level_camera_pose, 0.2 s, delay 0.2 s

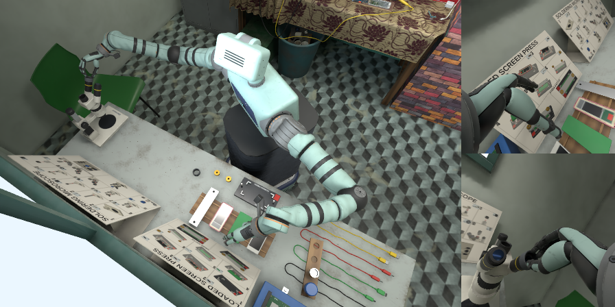R -712 879 895, -34 76 -55, -77 -56 -30, 15, tips 13 25 105, 18 53 105, 3 53 105. L -27 932 179, -19 95 25, 83 2 56, 81, tips 13 10 103, 18 -89 104, 3 -90 105. Base. Camera 1159, -5 89 46, 100 5 0
R322720474466576445423444470015t500500500i500500500m500500500 L493733295481595525583502556081t500500500i500500500m500500500 B500500500

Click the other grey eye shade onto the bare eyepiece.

R323717476466576445423444470015t499500500i499500500 L494733295481595525583502556081
